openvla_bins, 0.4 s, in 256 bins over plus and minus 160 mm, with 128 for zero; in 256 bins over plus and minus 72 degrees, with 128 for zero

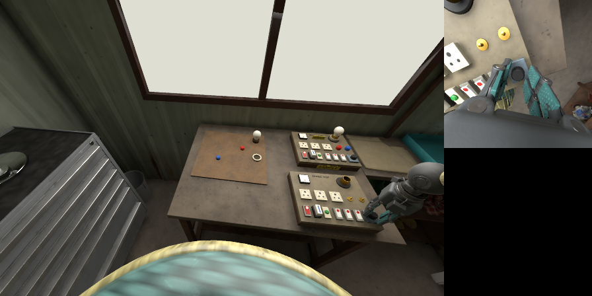R 572 244 613, 1 70 71, 70 50 -51, 34. Base. Camera 691, 0 -71 -71

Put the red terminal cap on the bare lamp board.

124 113 118 128 125 125 78 128 128 128
